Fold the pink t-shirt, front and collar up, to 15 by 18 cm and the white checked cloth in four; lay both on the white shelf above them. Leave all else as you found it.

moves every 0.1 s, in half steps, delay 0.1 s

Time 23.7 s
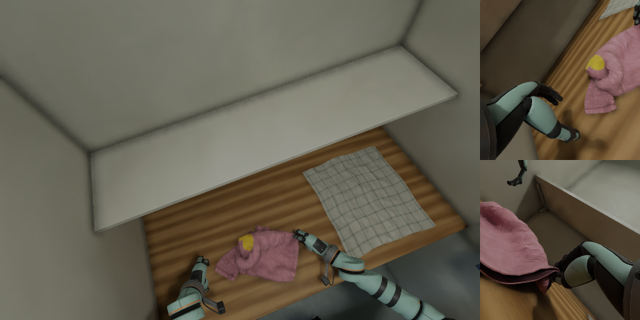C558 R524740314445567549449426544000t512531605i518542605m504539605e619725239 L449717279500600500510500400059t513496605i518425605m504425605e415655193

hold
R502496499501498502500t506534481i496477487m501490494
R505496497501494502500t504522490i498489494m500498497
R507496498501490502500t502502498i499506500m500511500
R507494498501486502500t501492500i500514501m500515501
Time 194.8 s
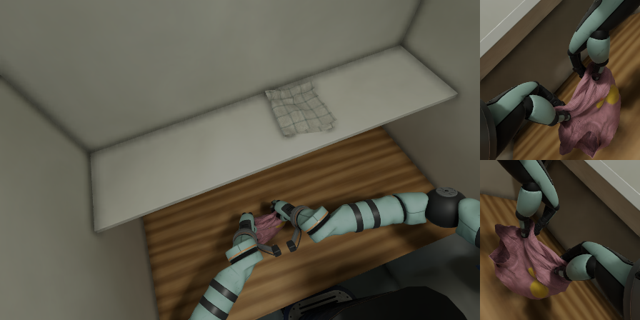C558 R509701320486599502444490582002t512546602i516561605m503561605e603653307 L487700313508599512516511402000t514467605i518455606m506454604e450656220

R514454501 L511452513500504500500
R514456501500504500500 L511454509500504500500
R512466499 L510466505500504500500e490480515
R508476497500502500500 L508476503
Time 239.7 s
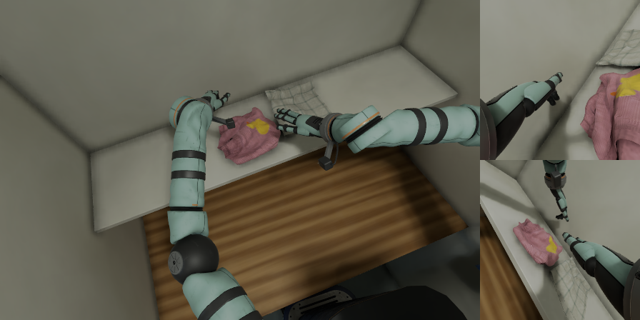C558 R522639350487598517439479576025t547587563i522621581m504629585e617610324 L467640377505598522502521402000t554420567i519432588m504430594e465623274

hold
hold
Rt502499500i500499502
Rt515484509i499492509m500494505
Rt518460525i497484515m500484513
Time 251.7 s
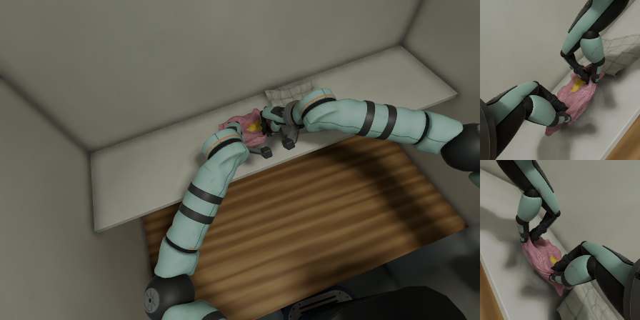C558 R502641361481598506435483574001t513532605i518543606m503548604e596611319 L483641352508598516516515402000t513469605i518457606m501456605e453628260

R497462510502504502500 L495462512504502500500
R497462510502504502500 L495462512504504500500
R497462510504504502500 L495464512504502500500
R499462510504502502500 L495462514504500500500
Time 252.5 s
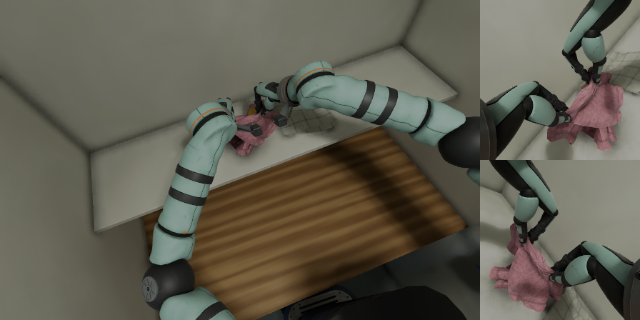C558 R499626367479597510440478577001t513532605i518543606m503548605e590603316 L479626359507597522513521403000t513469605i518457606m501456605e455621265

R504482504 L500482504
R504490500502500500500 L502490502
hold
hold
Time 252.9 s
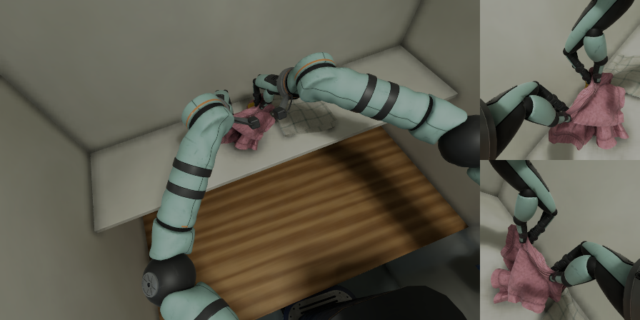C558 R498623368477597512440476576001t513532605i518543606m503548605e590602316 L479623360507597523513522403000t513469605i518457606m501456605e456620266

R504496496
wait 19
R504496500502500502500 L502494500504498500500
R502494504504500504500 L500494504506498501500
R501494508508500505500 L497494508508500503500
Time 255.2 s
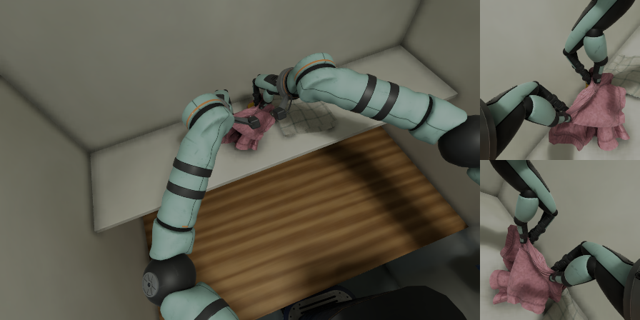C558 R498623369476596513440475576001t513532605i518543606m503548605e590602316 L479623361507597525514524404000t513469605i518457606m501456605e455620266

R499494510509500507500 L497494512512500503500
R499494512509502507500t505537478m501490495 L497494514514498501500t505462478
R499494512509502507500 L496494516514498501500
R499496512511500509500 L496496516512498501500
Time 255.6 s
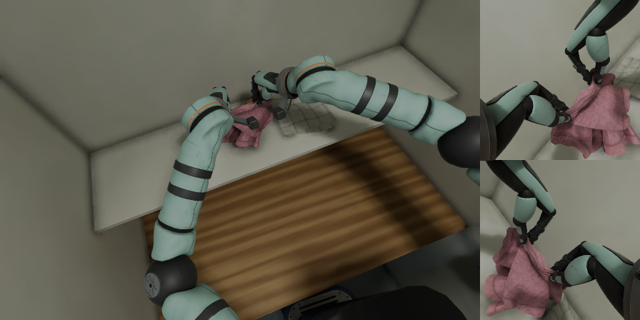C558 R497622372472594519442468575001t513532605i518544606m503548605e590603316 L477622364506594533514532406000t513469605i518457606m501456605e456622266

R499498514511500509500 L497496514512500501500
R499498514509502509500 L497496514514500501500
R499496514509502509500 L497498514514498501500
R499498514511502507500 L495500514514498503500
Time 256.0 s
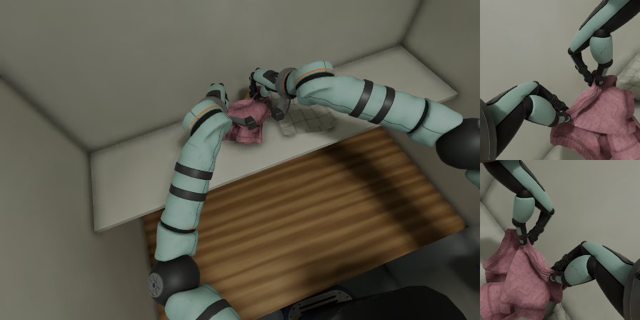C558 R495622377465590527446457572001t513532605i518544606m503548605e590605316 L475622369505590543515542411000t513469605i518457606m501456605e456625265

R499502514511502507500 L496502516514498503500
R498504516509502509500 L496502516512498501500
R500504516509502509500 L497504514512498501500
R500506516511500509500 L496506516514498501500
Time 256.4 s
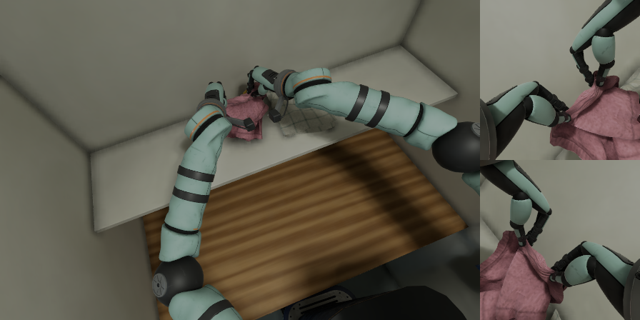C558 R494623380461586533449450570001t513532605i518544606m503548605e589607316 L474623373503586551515550415000t513469605i518457606m501456605e458628266

R498508516511500509500 L498508518514500501500
R500510516509502509500 L498510516512500501500
R503512514509502507500 L499512514512498501500
R503510508508500505500 L501510510510498501500
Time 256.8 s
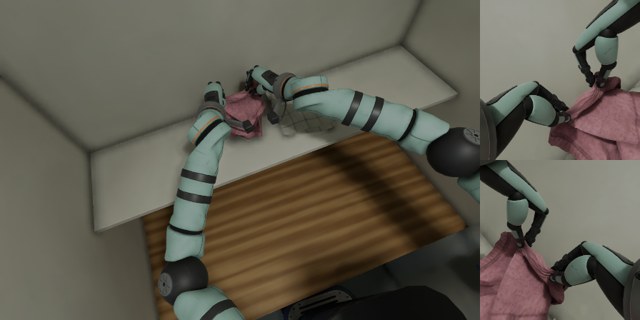C558 R493626385456581540453442566001t513533605i519544606m503549605e587610315 L472626377502581559515558420000t513469605i518457606m501456605e459632266

R504506504504500504500 L502506504506500503500
L502500500
R506498497502500500500
hold
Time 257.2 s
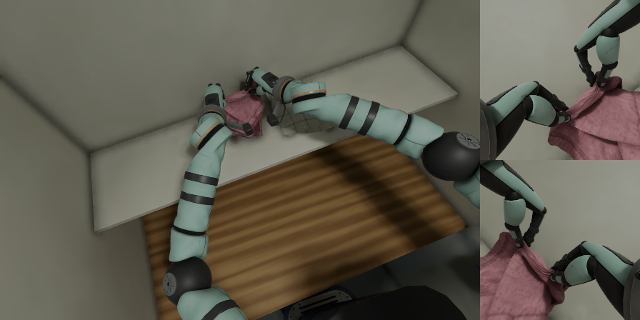C558 R492627386455579542454439565001t513533605i519544606m503549605e587611314 L472627379501579561515561422000t513469605i518457606m501456605e460633266

hold
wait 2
R506496497
hold
hold
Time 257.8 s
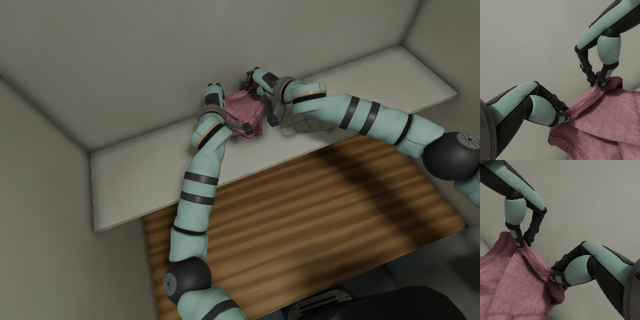C558 R492627387455578542454439564001t513533605i519544606m503548605e587611315 L472627379501579561515561422000t513469605i518457606m501456605e460633266

R507496495
hold
hold
R504492498502500502500 L502492498502500500500
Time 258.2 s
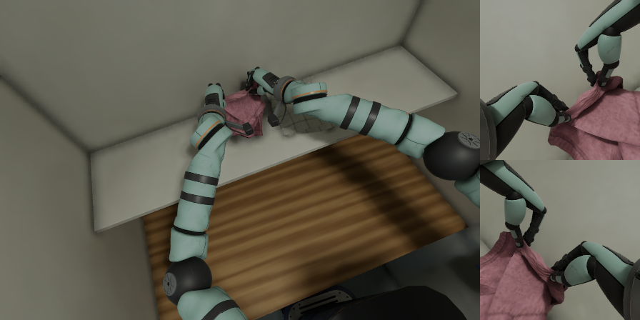C558 R493627386455578542454439564001t513533605i519544606m503548605e587612315 L472627379501579561515561422000t513469605i518457606m501456605e460633266

R504486498 L502486500504498500500
R504480500504500502500 L502480502506498501500
R504474502506502505500 L502474504506500501500
R504472502505502507500 L500472504508500501500
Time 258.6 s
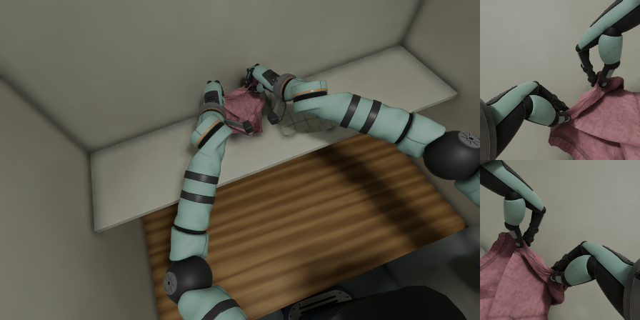C558 R492624387453576545456436563001t513533605i519544606m503548605e587610314 L472624380500577564515563424000t513469605i518457606m501456605e460632267

R504472502506500505500 L500472504508498501500
R502472502506500505500 L502472502508498501500
R504474502506500505500 L502474502506500501500
R504480500506500505500 L502480502504500500500
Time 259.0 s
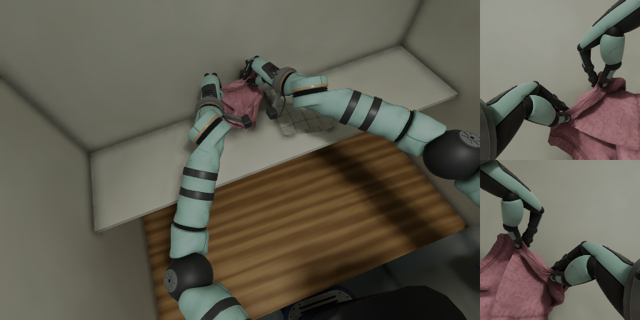C558 R492618389451573548458432561001t513533605i519544606m503549605e586609314 L471618381500573568516567428000t513469605i518457606m501456605e461631268

R504486498 L502488500504500500500
L504492498
hold
hold
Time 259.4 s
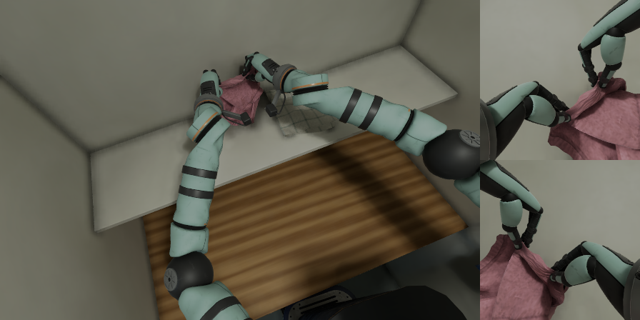C558 R491617389450572549459431560001t513533605i519544606m503549605e585608314 L471617382500572569516569429000t513469605i518457606m501456605e461631268

hold
hold
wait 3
R506502497 L502502498
R507510495498500500500 L502510498498500502500i496527484
